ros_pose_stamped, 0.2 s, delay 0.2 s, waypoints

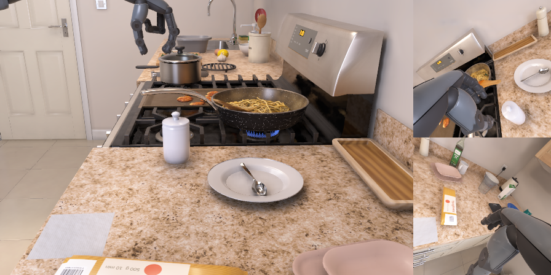R 627 -23 1154, 0 0 -100, 100 0 0, 96, tips 17 -13 122, 29 106 123, 6 107 125, -18 107 121. L 536 439 1185, 0 0 -100, -37 -93 0, 36, tips 17 -20 124, 26 -73 125, 6 -73 125, -13 -40 67. Camera 1201 -97 1302, -64 67 -36, 72 69 0
right_pose: {position: {x: 0.6268, y: -0.0234, z: 1.1538}, orientation: {x: -0.707, y: -0.708, z: 0.000, w: 0.000}}
right_gripper: {position: 0.0960}
right_thumb: {thumb_x: 0.0168, thumb_y: -0.0127, thumb_z: 0.1219}
right_index: {index_x: 0.0291, index_y: 0.1060, index_z: 0.1235}
right_middle: {middle_x: 0.0056, middle_y: 0.1070, middle_z: 0.1246}
right_ring: {ring_x: -0.0180, ring_y: 0.1068, ring_z: 0.1211}
left_pose: {position: {x: 0.5355, y: 0.4391, z: 1.1854}, orientation: {x: -0.982, y: 0.191, z: -0.002, w: 0.001}}
left_gripper: {position: 0.0360}
left_thumb: {thumb_x: 0.0169, thumb_y: -0.0204, thumb_z: 0.1237}
left_index: {index_x: 0.0259, index_y: -0.0727, index_z: 0.1248}
left_middle: {middle_x: 0.0056, middle_y: -0.0731, middle_z: 0.1249}
left_ring: {ring_x: -0.0131, ring_y: -0.0403, ring_z: 0.0666}

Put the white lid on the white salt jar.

finished: true
